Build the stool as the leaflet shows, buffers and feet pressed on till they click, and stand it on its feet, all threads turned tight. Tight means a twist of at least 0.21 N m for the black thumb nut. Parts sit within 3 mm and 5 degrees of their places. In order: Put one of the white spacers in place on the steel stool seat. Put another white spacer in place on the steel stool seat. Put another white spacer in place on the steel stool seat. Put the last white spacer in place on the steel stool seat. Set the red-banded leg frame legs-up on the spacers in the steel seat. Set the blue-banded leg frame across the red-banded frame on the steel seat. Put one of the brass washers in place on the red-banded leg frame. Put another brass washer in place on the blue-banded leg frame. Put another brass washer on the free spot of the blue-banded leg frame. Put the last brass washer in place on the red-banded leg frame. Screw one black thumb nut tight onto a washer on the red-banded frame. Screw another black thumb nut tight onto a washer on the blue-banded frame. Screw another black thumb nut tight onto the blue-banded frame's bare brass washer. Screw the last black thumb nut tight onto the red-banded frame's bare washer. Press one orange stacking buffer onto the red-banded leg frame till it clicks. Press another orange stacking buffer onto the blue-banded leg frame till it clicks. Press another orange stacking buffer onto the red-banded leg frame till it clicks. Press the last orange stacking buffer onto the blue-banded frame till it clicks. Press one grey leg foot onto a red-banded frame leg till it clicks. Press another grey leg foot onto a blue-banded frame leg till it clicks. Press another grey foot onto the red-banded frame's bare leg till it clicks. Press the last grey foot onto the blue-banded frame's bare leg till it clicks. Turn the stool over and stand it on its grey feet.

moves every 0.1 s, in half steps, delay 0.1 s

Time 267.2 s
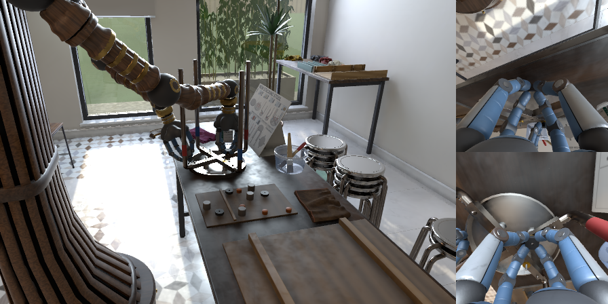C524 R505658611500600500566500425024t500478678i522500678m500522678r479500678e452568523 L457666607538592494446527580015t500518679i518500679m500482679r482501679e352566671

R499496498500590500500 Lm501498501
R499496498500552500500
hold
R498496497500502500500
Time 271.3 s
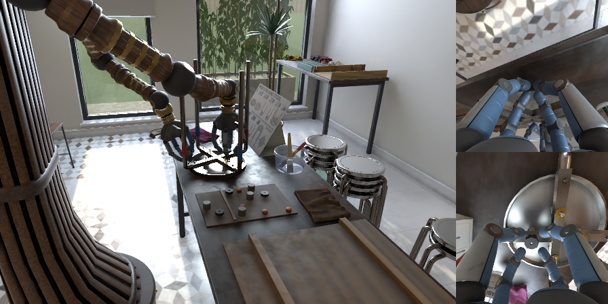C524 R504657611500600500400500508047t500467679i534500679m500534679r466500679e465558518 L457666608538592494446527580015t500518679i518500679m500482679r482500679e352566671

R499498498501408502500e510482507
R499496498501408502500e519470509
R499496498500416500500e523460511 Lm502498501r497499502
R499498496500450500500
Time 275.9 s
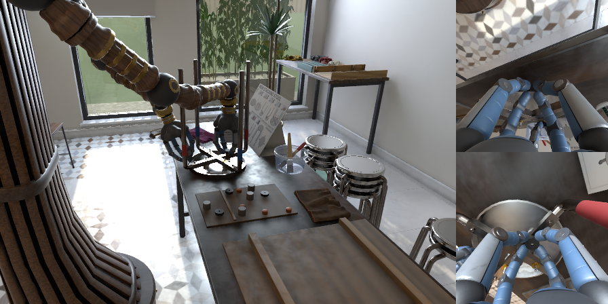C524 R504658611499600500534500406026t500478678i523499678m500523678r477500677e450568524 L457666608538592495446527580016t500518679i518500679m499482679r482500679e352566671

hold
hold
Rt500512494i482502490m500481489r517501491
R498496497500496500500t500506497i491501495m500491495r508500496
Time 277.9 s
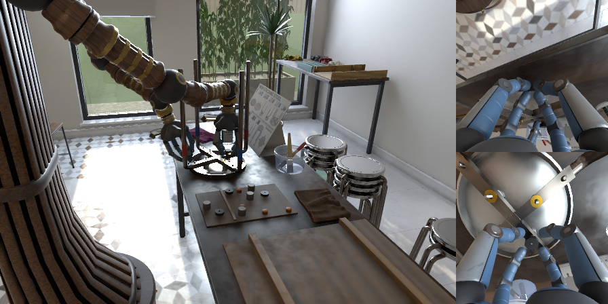C524 R505658611500600500567500574048t500466679i534500678m500534679r467500679e457565521 L457666608538592494446527580015t500518679i518500679m500483679r482500679e352566671

R500496497500404500500
R498498497500404500500 Lm500499501r497500502
R498498497501404502500
R500498497500406500500
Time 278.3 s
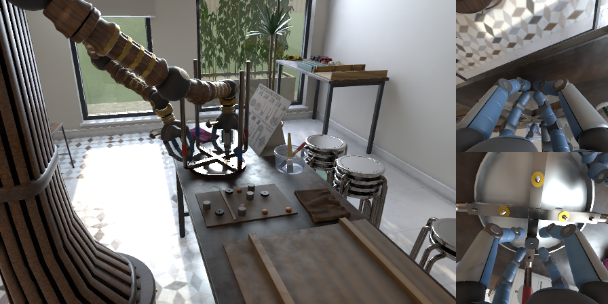C524 R504658611501600500497500600048t500466679i534500678m500534679r467500679e460562519 L457666608538592495446527580016t500518679i518500679m501482678r482500678e352566670

R500496497500406500500 Lm500499501
R499496498500406500500e513482508 Lr497501502
R499498498500408500500
R498498497500408500500
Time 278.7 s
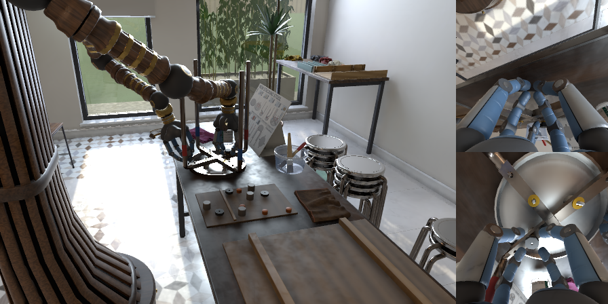C524 R505658611500600500431500572048t500466679i534500678m500534679r467500679e463560519 L457666608538592495446527580015t500518679i518500679m501482679r482500679e352566671

R498498497500406500500 Lm499499501
R499498498500406500500
R499498498500408500500
R500498497500408500500e509484506 Lm499498501
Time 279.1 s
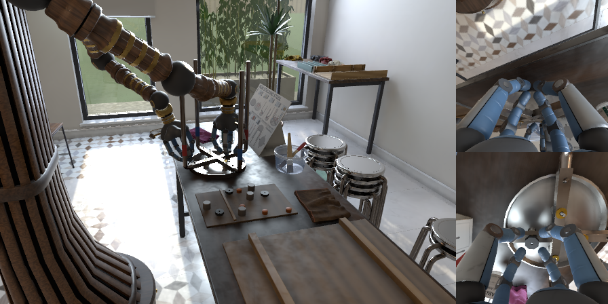C524 R504658611500600500400500508048t500466679i534500678m500534679r467500679e465558519 L457666608538592495446527580015t500518679i518500679m501483679r482500679e352566671

R499498496500406500500
R498496497501406502500e516474508
R497498500501416502500e523460511
R500496497500452500500
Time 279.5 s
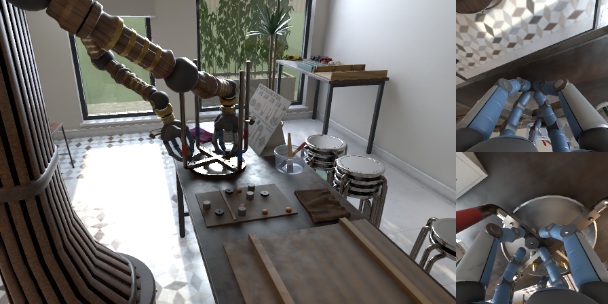C524 R504658611500600500426500433048t500466679i534500678m500534679r467500679e469552519 L457666608538592495446527580015t500518679i518500679m500483679r482500679e352566671

R499498496500486500500
hold
hold
R499498498500504500500t500504500i498500501m500496500r503500501
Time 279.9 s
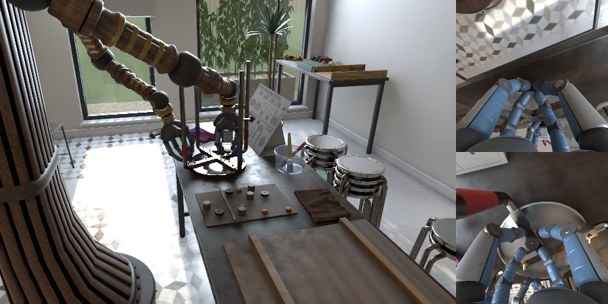C524 R504658611500600500435500424048t500466679i534500678m500534679r467500679e470551519 L457666608538592495446527580015t500518679i518500679m500482679r482500679e352566671

R499498498500510500500t500509500i492500501m500490500r508500501 Lr498501502
R499498498500518500500t500513500i488500500m500487500r512500500 Lm498498501
R499498496500532500500t500503500i496500499m500497499r503500499
R499498498500558500500t500507497i489500495m500490495r511500495e481518504
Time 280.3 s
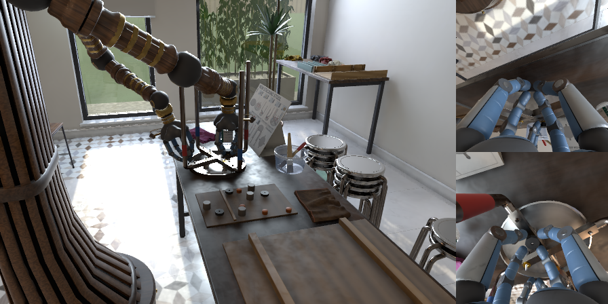C524 R504658611500600500430500429031t500475679i527500680m500526680r473500680e470551520 L457666608538592495446527580015t500518679i518500679m500482679r482500679e352566671

R499498498500582500500t500514492i480500489m500480488r520500489e472528503
R496500495500592500500t500520488i471501482m500470481r529500482 Lm499498501
R498498497500594500500m499471482r528499483
R498498497500594500500t500519489
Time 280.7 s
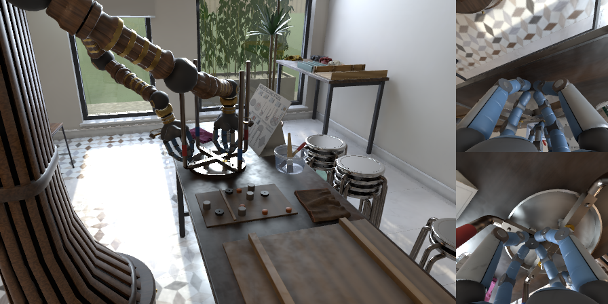C524 R505658611499600500401499487023t500479677i522499677m501522677r479500677e466557519 L457666608538592495446527580015t500518679i518500679m500482679r483500679e352566671

R498498497499594498500
R496498498499594498500 Lm500498501
R496498498500592500500 Lr497501501
R498498497500592500500
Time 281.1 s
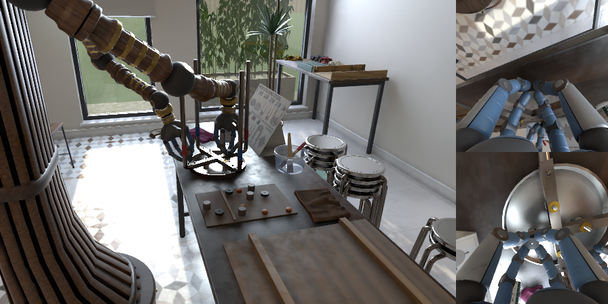C524 R505658611500600500413500549023t500479678i522499677m501522677r479500677e464559519 L457666608538592495446527580015t500518679i518500679m500482679r483500679e352566671

R498498497500594500500e491502509
R496498498500594500500
R496498498500594500500
R496496498500594500500
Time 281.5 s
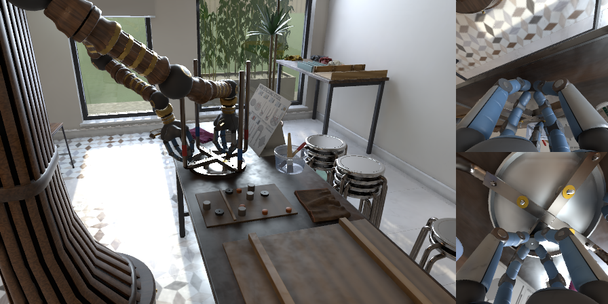C524 R505658611500600500468500595023t500479678i522499677m501522677r479500677e462561519 L457666608538592494446527580015t500518679i518500679m499482679r482500679e352566671

R499496498500594500500
R499498498500596500500 Lm501498501
R497496500500598500500e491500509
R497496500500598500500
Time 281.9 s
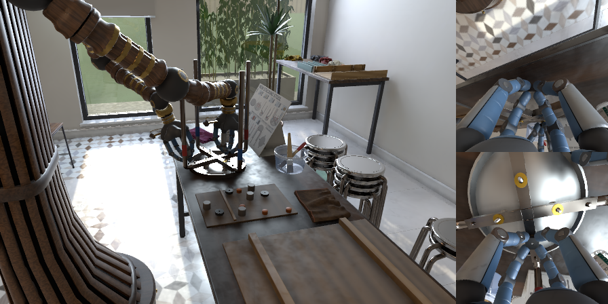C524 R505658611500600500540500592023t500479678i522499677m501522677r479500677e459563520 L457666608538592494446527580015t500518679i518500679m499482679r482500679e352566671

R499496498500598500500
R499496498502598499500 Lm501497502
R499496498502598499500
R499496498500598500500
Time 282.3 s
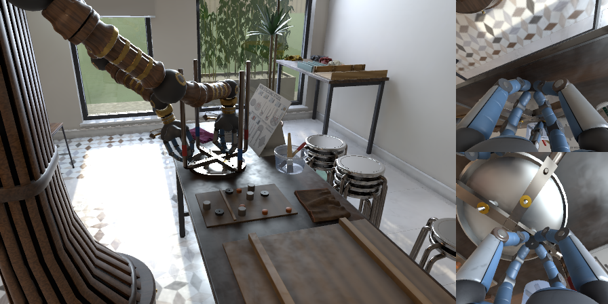C524 R505658611500600500592500539023t500479678i522499677m501522677r479500677e456565521 L457666608538592494446527580015t500518679i518500679m499482679r482500679e352566671

R499496498500598500500e494498512
R497496500499598498500 Lm502497501r498500502
R499496498499598498500
R499496498502598499500
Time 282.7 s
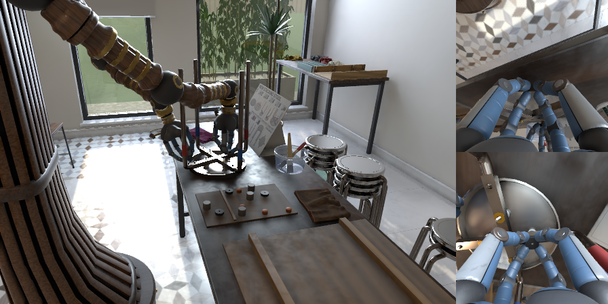C524 R505658611500600499593500464023t500479678i522499677m501522677r479500677e454566522 L457666608538592494446527580015t500518679i518500679m499483679r482500679e352566671

R499496498502598499500
R499496498500598500500 Lr497501502
R499496498500590500500
R499496498500552497500e501498504
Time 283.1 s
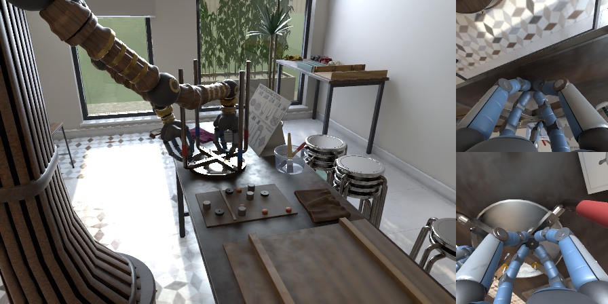C524 R505658611499600500543500410023t500479678i522499677m501522677r479500677e451568524 L457666608538592495446527580016t500518679i518500679m500482679r483499679e352566671

R498496497500516497500
R498496497500502500500 Lm501499502r496502502
R499496498i473503483m498472483r527498483
hold
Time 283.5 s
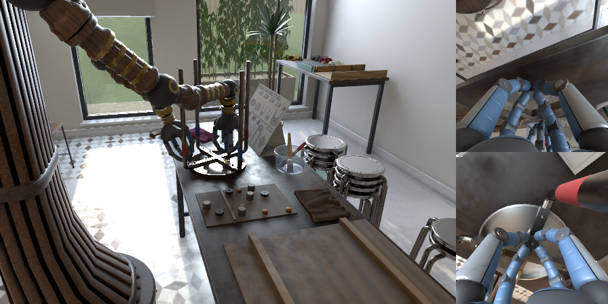C524 R504658611500600500520500402023t500479678i522499677m501522677r479501677e450568524 L457666608538592495446527580015t500518679i518500679m500482679r482500679e352566671

hold
Lm501497501
hold
hold
R499494498 Lr497500501
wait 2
R499494498500496500500t500513493i481502489m498480489r520498489
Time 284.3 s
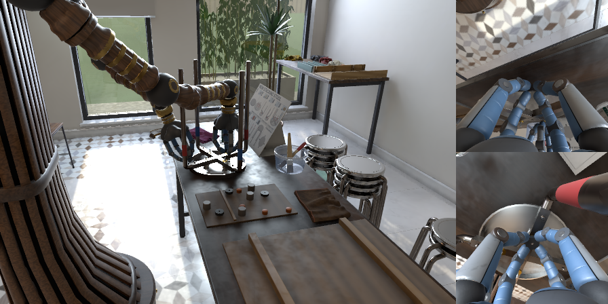C524 R505658611500600500520500402023t500479677i522499677m501522677r479500677e450568524 L457666607538592494446527580015t500518679i518500679m500483679r482500679e352566671

R499494498500492500500t500504498i494501497m500494497r506500497 Lm502497501r497500502
R498494497502482499500t500499500i501500500m500501500r499500500
R498496497502468499500t500499500
R500496497500440500500t500498499i501499499m501501499r499500499
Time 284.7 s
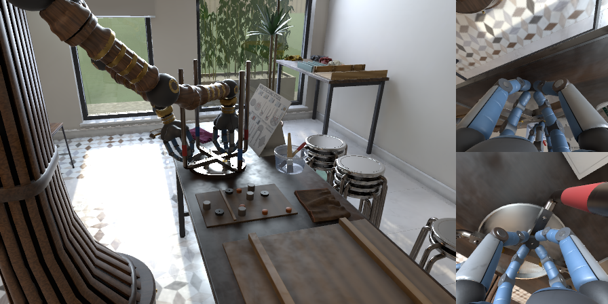C524 R504658611500600500535500406028t500477678i524500678m500524678r477500678e451569523 L457666608538592494446527580016t500518679i518500679m500482679r482500679e352566671

R500498497500414500500t500498499i502499499m501501499r498501499
R498498497500404500500t500493500i506499500m501506500r494501500 Lr497501502
R499498496500402500500t500491501i510500501m500509500r491501501
R499498498501402502500i507501502m500508501
